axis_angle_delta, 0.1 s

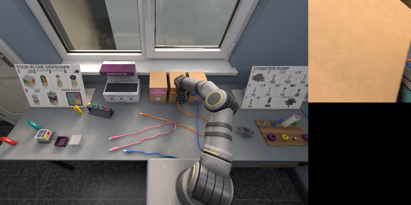R 591 -11 48, 15 42 -89, -16 -88 -44, 9, tips 11 27 104, 21 50 106, 6 49 105. Base. Head 0 52. Camera 15 159 773, 62 0 -79, 0 -100 0

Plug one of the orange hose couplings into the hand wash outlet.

position: 0.0 0.0 0.0; rotation: 0.09 -0.78 0.62 0.1; gripper: 1.2; thumb: 0.2 -0.4 0.0; index: -0.1 0.7 0.0; middle: 0.0 0.8 0.0
base: 0.0 0.0 0.0
